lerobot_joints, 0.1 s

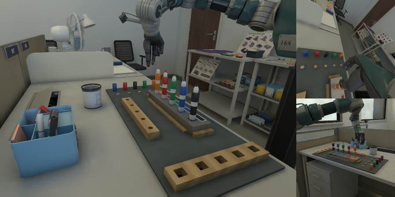R joints 112 41 -125 84 -82 107 -18, 528 -305 174, 0 1 -100, -60 -80 -1, 36, tips 15 21 124, 24 72 126, 6 72 125, -10 40 66, -21 39 59. Torso joints 622. Base. Camera 840 393 304, -38 -85 -36, -92 40 3
{"j1.pos": 112.2, "j2.pos": 40.6, "j3.pos": -125.2, "j4.pos": 84.5, "j5.pos": -81.7, "j6.pos": 107.2, "j7.pos": -17.7, "grip.pos": 37, "thumb_x.pos": 15.0, "thumb_y.pos": 21.4, "thumb_z.pos": 124.3, "index_x.pos": 23.5, "index_y.pos": 71.9, "index_z.pos": 125.8, "middle_x.pos": 6.4, "middle_y.pos": 72.4, "middle_z.pos": 125.1, "ring_x.pos": -9.8, "ring_y.pos": 39.9, "ring_z.pos": 65.9, "little_x.pos": -21.2, "little_y.pos": 38.7, "little_z.pos": 59.4, "t1.pos": 622.0, "forward.pos": 0.0, "left.pos": 0.0, "turn_left.pos": 0.0}

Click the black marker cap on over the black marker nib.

{"j1.pos": 114.2, "j2.pos": 48.1, "j3.pos": -127.1, "j4.pos": 93.1, "j5.pos": -97.6, "j6.pos": 100.2, "j7.pos": -37.9, "grip.pos": 37, "thumb_x.pos": 15.2, "thumb_y.pos": 21.5, "thumb_z.pos": 124.3, "index_x.pos": 23.5, "index_y.pos": 71.8, "index_z.pos": 125.8, "middle_x.pos": 6.2, "middle_y.pos": 72.7, "middle_z.pos": 125.2, "ring_x.pos": -9.9, "ring_y.pos": 40.0, "ring_z.pos": 65.3, "little_x.pos": -21.0, "little_y.pos": 39.1, "little_z.pos": 59.3, "t1.pos": 621.8, "forward.pos": -0.1, "left.pos": -0.1, "turn_left.pos": 0.0}
